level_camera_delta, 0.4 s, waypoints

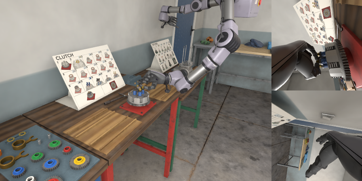R 413 154 1986, 89 45 12, -5 -16 99, 96, tips 15 -12 123, 26 105 124, 5 106 125, -16 106 122, -40 102 103. L 40 379 911, -60 21 -77, 78 35 -52, 1, tips 15 -34 109, 22 -55 110, 5 -45 62, -12 -43 56, -28 -40 51. Base. Camera 492, 1 40 92, 100 -2 0

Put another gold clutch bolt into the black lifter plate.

R500500500t500500500i500500500 L499500501500500500505t500504500i500496500m500500500r500500500l500500500 B500500500
